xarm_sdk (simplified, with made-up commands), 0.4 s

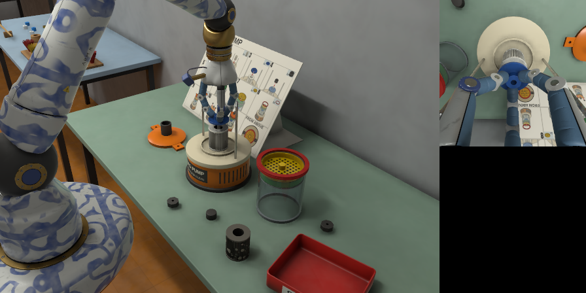R 520 170 184, 0 0 -100, 37 93 0, 17, tips 0 -15 146, 15 9 147, -15 9 146. Base. Camera 85 -644 665, 40 75 -53, 88 -47 0
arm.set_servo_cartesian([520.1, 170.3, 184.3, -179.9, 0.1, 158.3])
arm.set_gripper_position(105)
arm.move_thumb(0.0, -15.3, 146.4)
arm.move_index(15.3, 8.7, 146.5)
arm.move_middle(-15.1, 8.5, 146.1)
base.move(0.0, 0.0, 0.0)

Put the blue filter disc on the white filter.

arm.set_servo_cartesian([519.8, 170.1, 174.6, -180.0, 0.1, 158.3])
arm.set_gripper_position(18)
arm.move_thumb(0.0, -3.8, 141.0)
arm.move_index(1.2, 0.1, 138.6)
arm.move_middle(-2.2, 1.4, 139.7)
base.move(0.1, 0.1, 0.0)
